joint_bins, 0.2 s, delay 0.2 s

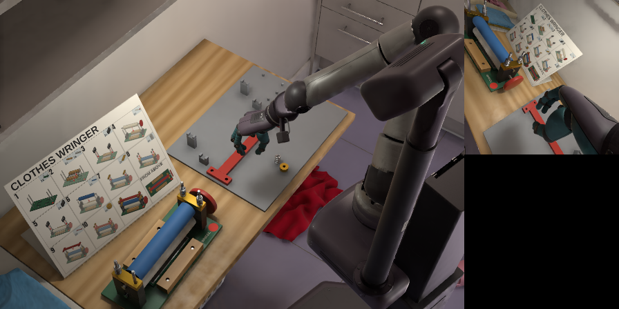R joints 59 36 74 131 -62 13 18, 421 108 174, 0 0 -100, 74 67 0, 24, tips 15 28 124, 24 67 125, 6 67 125, -10 40 66, -21 39 60. Torso joints 709. Base. Camera -411 837 1534, 49 -39 -78, -62 -78 0

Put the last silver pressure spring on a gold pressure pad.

139 155 117 121 120 134 100 64 128 128 128 128 128 128 128 128 128 128 128 128 128 128 128 128 128 128 128
